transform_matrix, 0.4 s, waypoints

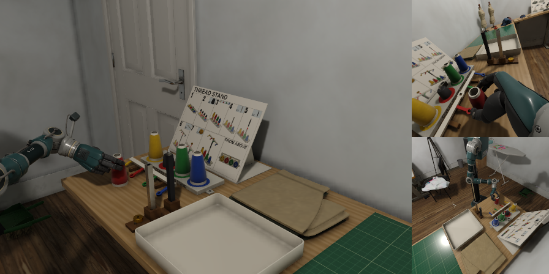R 425 -311 863, 74 -34 -58, -41 -91 1, 47, tips 15 16 124, 24 78 125, 7 79 125, -10 40 66, -21 39 60. Base. Camera -473 -1095 1384, 84 41 -35, 43 -90 -2
matrix: 0.526 -0.412 0.744 0.425 -0.233 -0.911 -0.340 -0.311 0.818 0.006 -0.576 0.863; gripper: 0.047; thumb: 0.015 0.016 0.124; index: 0.024 0.078 0.125; middle: 0.007 0.079 0.125; ring: -0.010 0.040 0.066; little: -0.021 0.039 0.060
base: 0.000 0.000 0.000

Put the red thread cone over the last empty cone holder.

matrix: 0.531 -0.403 0.746 0.426 -0.227 -0.915 -0.333 -0.311 0.817 0.007 -0.577 0.862; gripper: 0.039; thumb: 0.015 0.020 0.124; index: 0.024 0.072 0.125; middle: 0.007 0.075 0.125; ring: -0.010 0.040 0.065; little: -0.021 0.039 0.059
